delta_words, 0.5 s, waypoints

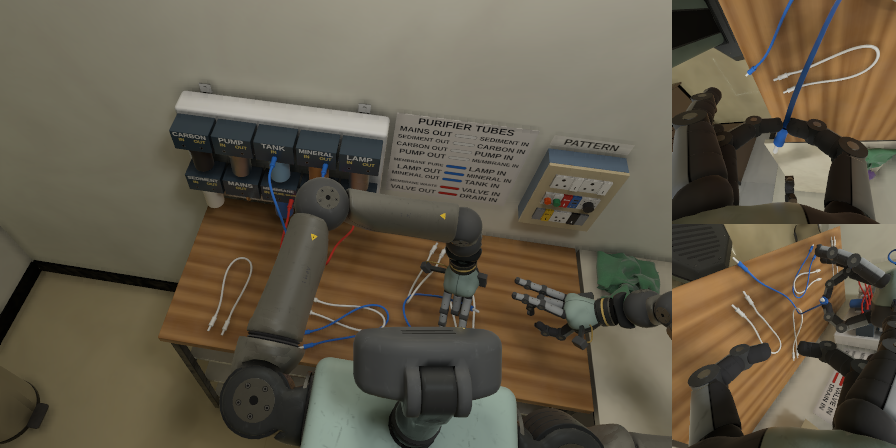R 468 1090 478, -73 66 18, -57 -73 39, 27, tips 0 -23 128, 23 102 129, 0 22 130, -23 102 130. L 320 1117 524, 17 96 -20, 46 11 88, 3, tips 0 12 129, 23 -76 146, 0 -9 131, -23 -81 144. Base. Camera 1329, 1 83 56, 100 -2 0

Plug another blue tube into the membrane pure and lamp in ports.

R left 24 down 5 away 9 tipnear 8 cw 5 tipleft 4 open 1t500500500i500500500m500500500r500501499 L right 1 up 123 near 1 tipleft 1 close 3t500479484i500499499m500531473r500503501 B500500500
